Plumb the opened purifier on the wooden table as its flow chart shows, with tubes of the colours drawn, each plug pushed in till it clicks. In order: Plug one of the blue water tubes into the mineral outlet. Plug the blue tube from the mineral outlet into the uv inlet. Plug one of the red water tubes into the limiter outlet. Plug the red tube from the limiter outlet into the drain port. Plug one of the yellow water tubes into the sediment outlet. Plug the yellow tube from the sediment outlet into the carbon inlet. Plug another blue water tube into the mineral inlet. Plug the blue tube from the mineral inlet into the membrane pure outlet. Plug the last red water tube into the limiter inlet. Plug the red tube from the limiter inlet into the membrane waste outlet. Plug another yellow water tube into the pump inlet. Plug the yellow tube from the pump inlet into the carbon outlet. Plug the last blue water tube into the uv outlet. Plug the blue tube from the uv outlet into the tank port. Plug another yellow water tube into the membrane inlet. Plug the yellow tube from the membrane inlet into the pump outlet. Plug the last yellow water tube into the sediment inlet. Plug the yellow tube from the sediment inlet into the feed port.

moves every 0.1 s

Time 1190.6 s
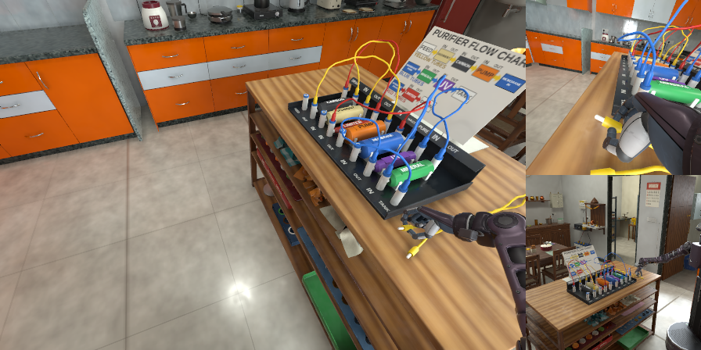C546 R594640336448585497484494599001t515531589i515551590m505537553r492535548l482535543e594597255 E510546

R497483497504496496500
R497477496506494494500
R496471495508492491500
R495468496510490490500
R494468496510489489500
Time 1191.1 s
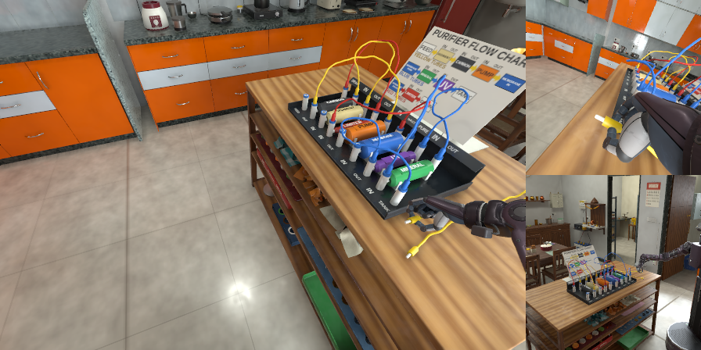C546 R593627334461592502470484594001t515531589i515552590m505537553r491535547l482535543e599595250 E510546

R494470496510489489500
R495470495511489488500
R495471495511489488500
R495471496510490488500e510488493
R495471496510490488500
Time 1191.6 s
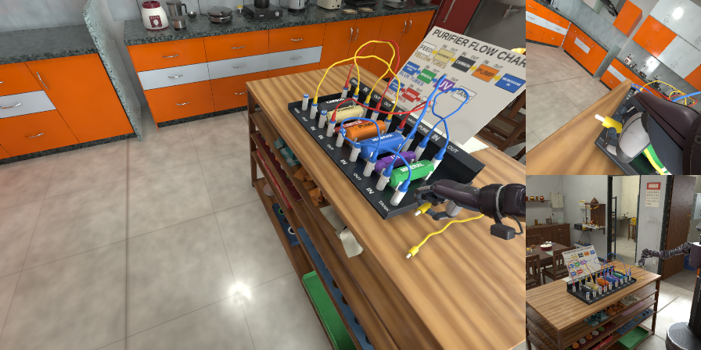C546 R591612333480597515448477583001t515531589i515552590m505537553r491535547l482535543e603590245 E510546

R495471496510489488500
R495470496510489488500
R495470496510489488500e510482494
R495471495510489488500e511480493
R495471495510490487500e509483495
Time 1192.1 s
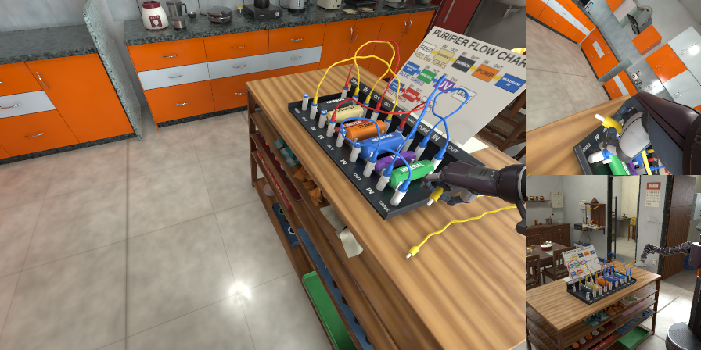C546 R590597331498595530428477566001t515531589i515552590m505537553r491535547l482535543e608582242 E510546

R494472495509490487500
R494471496509489487500
R495471496509489487500e506484498
R495471496509490487500e507480496
R495471495509490487500e506482497
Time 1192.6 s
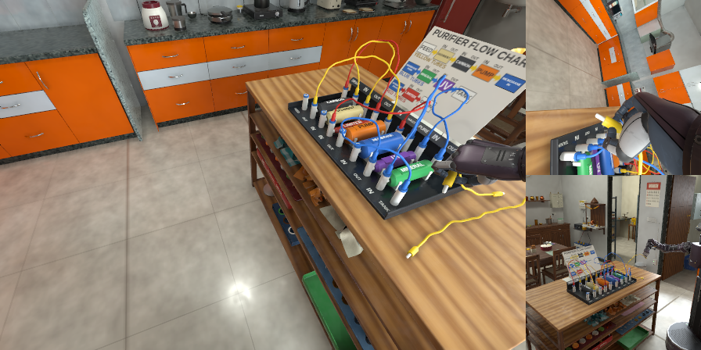C546 R588582330513588546413487548001t515531589i515552590m505537553r491535547l482535543e611574241 E510546

R494471495509490487500e505485497
R495472496509490487500e505483497
R495471496509489486500e505481497
R495471496509489486500e504480499
R494472495509490486500e503483499
